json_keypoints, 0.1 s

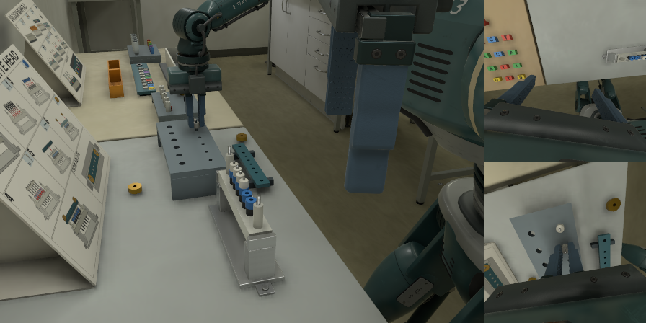R 496 -288 83, 0 0 -100, -94 -34 0, 13. L 273 351 341, 0 0 -100, 0 -100 0, 110. Base. Camera 325 633 458, 7 -89 -46, -100 -7 0
{"right": {"points": [495.6, -288.3, 203.0, 511.1, -282.7, 83.1, 480.5, -293.7, 83.0]}, "left": {"points": [272.7, 351.4, 461.4, 272.9, 286.4, 341.4, 272.7, 416.4, 341.4]}, "base": [0.0, 0.0, 0.000]}

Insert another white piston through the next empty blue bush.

{"right": {"points": [494.8, -287.7, 235.0, 504.3, -284.3, 115.0, 485.5, -291.1, 115.0]}, "left": {"points": [272.5, 351.4, 461.4, 272.8, 286.4, 341.5, 272.5, 416.4, 341.4]}}
